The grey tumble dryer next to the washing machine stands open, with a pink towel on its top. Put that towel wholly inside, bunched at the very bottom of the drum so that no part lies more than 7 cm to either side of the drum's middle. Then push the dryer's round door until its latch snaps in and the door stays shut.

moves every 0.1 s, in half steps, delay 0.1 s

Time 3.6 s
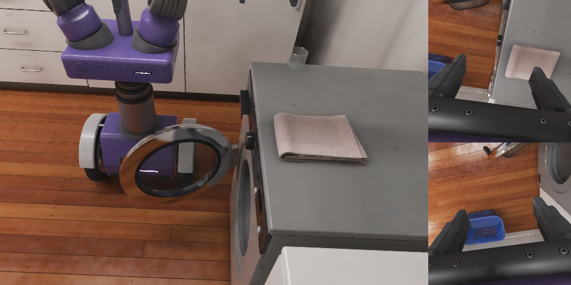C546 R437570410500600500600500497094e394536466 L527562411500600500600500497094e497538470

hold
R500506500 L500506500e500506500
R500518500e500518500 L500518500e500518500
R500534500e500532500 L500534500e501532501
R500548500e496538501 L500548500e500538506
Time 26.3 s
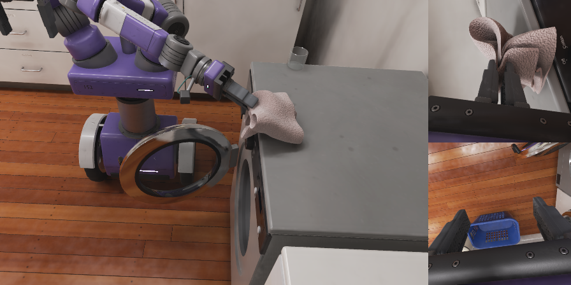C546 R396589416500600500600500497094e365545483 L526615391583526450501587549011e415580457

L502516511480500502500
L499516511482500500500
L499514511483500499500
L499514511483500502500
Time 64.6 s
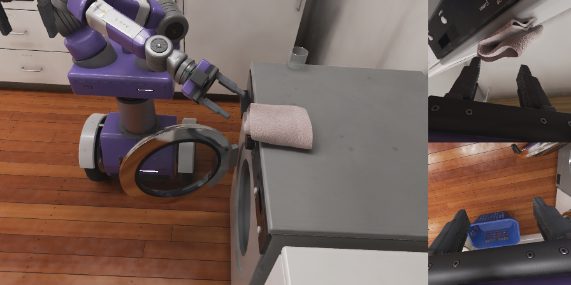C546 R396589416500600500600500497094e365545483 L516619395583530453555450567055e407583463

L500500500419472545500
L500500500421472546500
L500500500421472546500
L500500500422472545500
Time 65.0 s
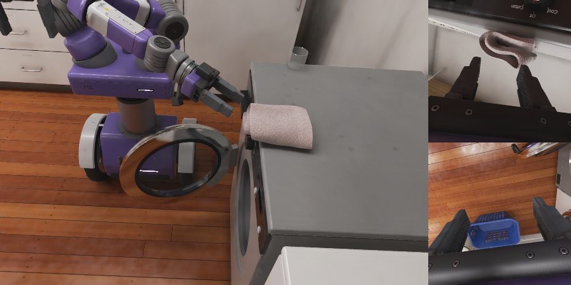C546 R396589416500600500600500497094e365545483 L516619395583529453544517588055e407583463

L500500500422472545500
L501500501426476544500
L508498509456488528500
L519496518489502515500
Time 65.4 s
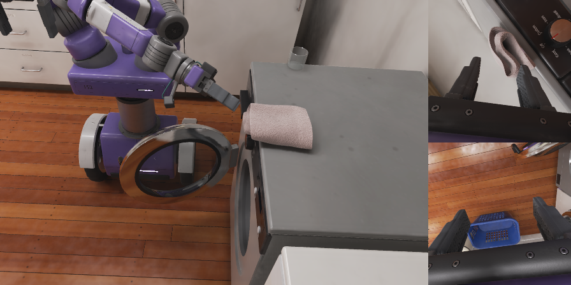C546 R396589416500600500600500497094e365545483 L516619395583530453515569571055e408581463

L529494527505514512500e553424520
L537496536511518512500e570410528
L536496538511518512500e579410535
L532494533508516512500e580418539
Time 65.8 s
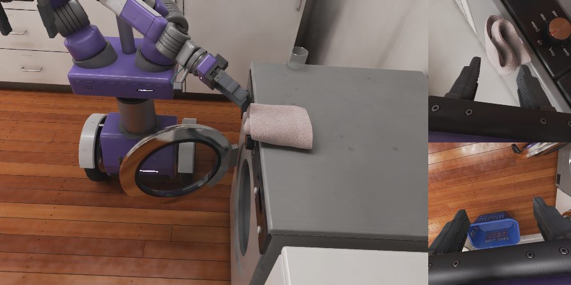C546 R396589416500600500600500497094e365545483 L521618400578536448507577564055e418567468

L525496526506512510500e567438537
L517498519505508506500e551460527
L508498509e527480516
L503500503501502501500e510494505
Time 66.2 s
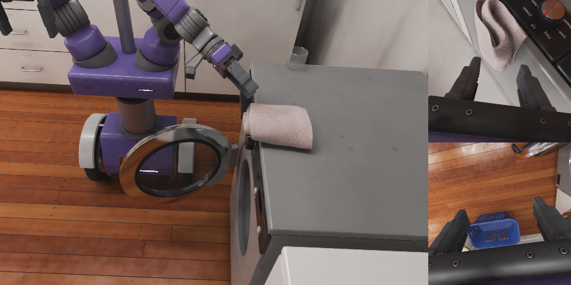C546 R396589416500600500600500497094e365545483 L527617406569545443508574567055e433553475

hold
hold
hold
L507500493503494503500
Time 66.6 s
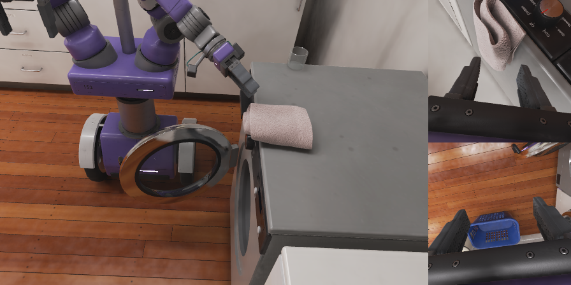C546 R396589416500600500600500497094e365545483 L528617407567546442508573568055e434552476

L514502485505488509500
L518504481508484512500
L520504480509482513500
L524508479509482513500
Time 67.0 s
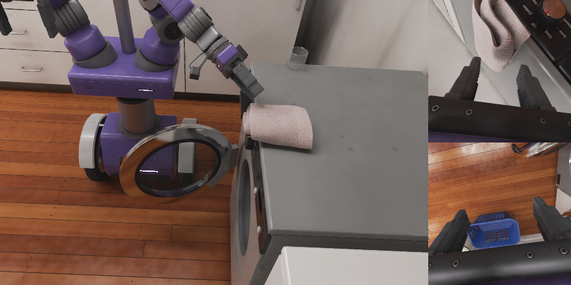C546 R396589416500600500600500497094e365545483 L531617404569552449499571571055e437552474

L527514476508484512500
L527520479
L524522484501498501500
L515514492
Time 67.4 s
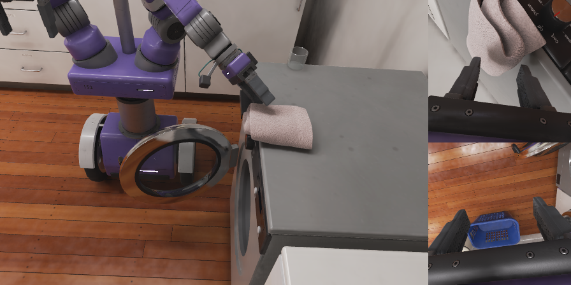C546 R396589416500600500600500497094e365545483 L536620400569559459486566574055e445552468

L504506496500500500500
hold
L500500500500500500460
L501500501500500500460
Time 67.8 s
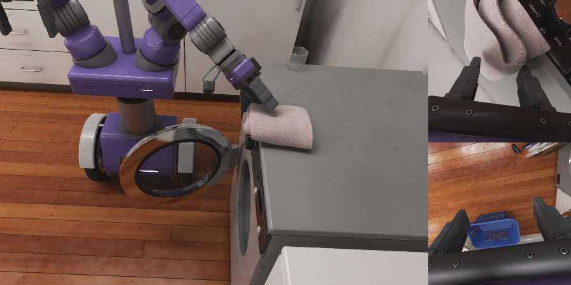C546 R396589416500600500600500497094e365545483 L538622398569560460486566574055e447553466

L501500501500500500460
L500500500500500500460
L500500500500500500462
hold
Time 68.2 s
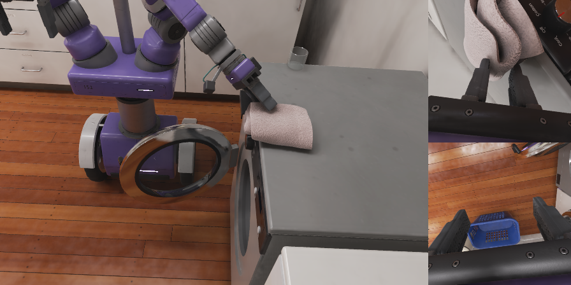C546 R396589416500600500600500497094e365545483 L538622399569560460486566574024e447553466

hold
hold
hold
hold
L499484493507502496500
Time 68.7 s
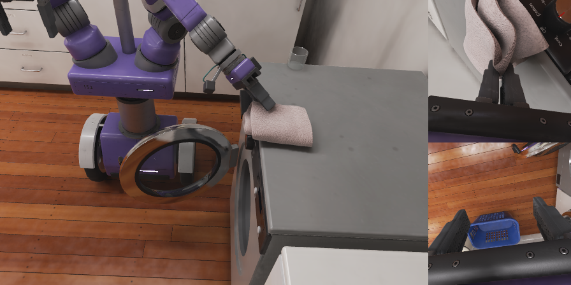C546 R396589416500600500600500497094e365545483 L538622399569559459486566573010e447553466

L500468484513504494500
L499454477520504490500
L497444473525506489500
L496436471528508486500
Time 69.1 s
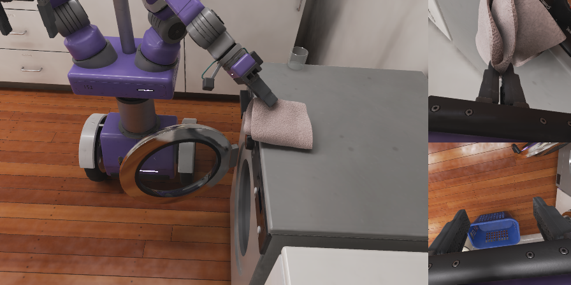C546 R396589416500600500600500497094e365545483 L538616396571560463490560579010e447553467

L497430476529508485500
L496426480529506485500
L493424483531504486500
L491420487532504485500
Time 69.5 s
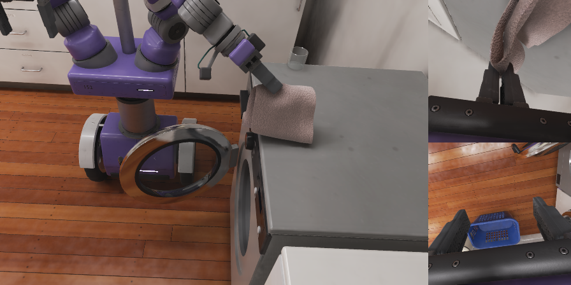C546 R396589416500600500600500497094e365545483 L537599390576559473501540592010e450552467

L491418490532504485500
L491424492531502486500
L492432494528502489500
L492448494522502491500
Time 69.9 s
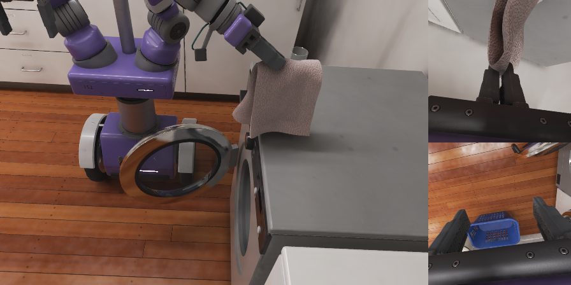C546 R396589416500600500600500497094e365545483 L535582388581556485506518598009e452553464

L496464496515502492500
L497482497
L499494499504500499500
hold
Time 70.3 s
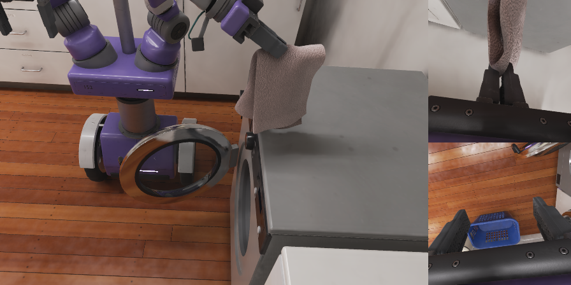C546 R396589416500600500600500497094e365545483 L534576387583554489507509599009e454555461

hold
L500500500
hold
hold
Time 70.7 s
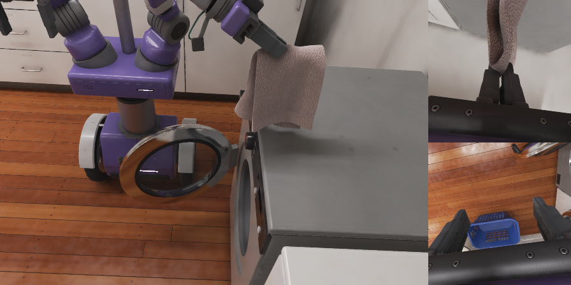C546 R396589416500600500600500497094e365545483 L534576387583554490507509599009e454555460

hold
hold
hold
hold
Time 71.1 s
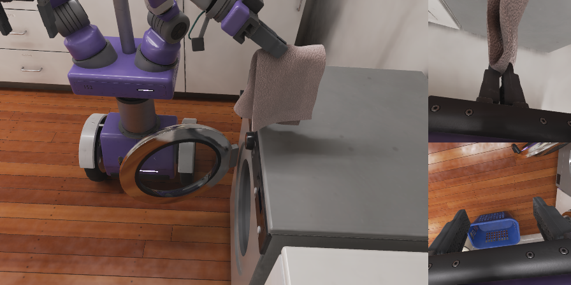C546 R396589416500600500600500497094e365545483 L534576387583554490507509599009e454555461

hold
hold
hold
hold
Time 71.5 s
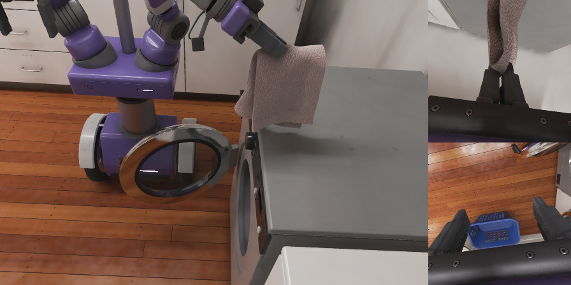C546 R396589416500600500600500497094e365545483 L534576387583554490507509599009e454555461

hold
hold
hold
hold
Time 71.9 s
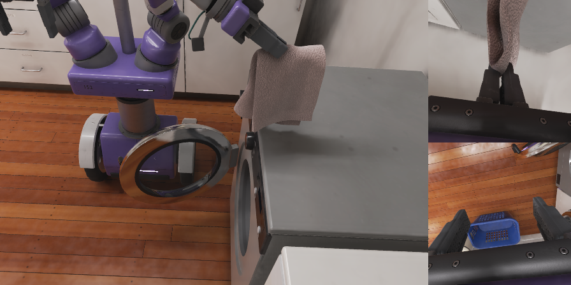C546 R396589416500600500600500497094e365545483 L534576387583554490507509599009e454555461

hold
hold
hold
hold
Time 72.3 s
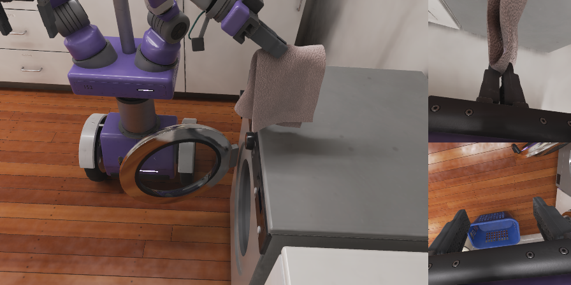C546 R396589416500600500600500497094e365545483 L534576387583554490507509599009e454555461

hold
hold
hold
hold
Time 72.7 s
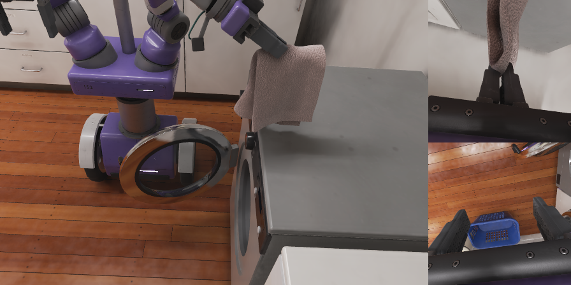C546 R396589416500600500600500497094e365545483 L534576387583554490507509599009e454555461

hold
hold
hold
L477500501501504499500
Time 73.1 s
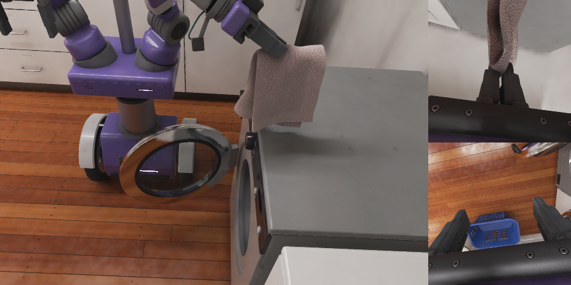C546 R396589416500600500600500497094e365545483 L534576387583554490507509599009e454555461

L453500504502508496500
L426500507503512495500
L409504506505516493500
L402510507505518493500
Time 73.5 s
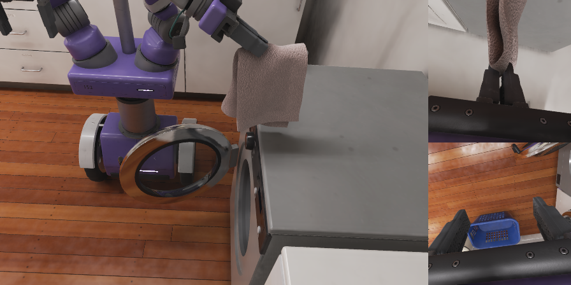C546 R396589416500600500600500497094e365545483 L522576388584552484514507599009e448553465

L402520507505518493500
L419546508505518493500
L440574508505516493500
L466592506503512495500
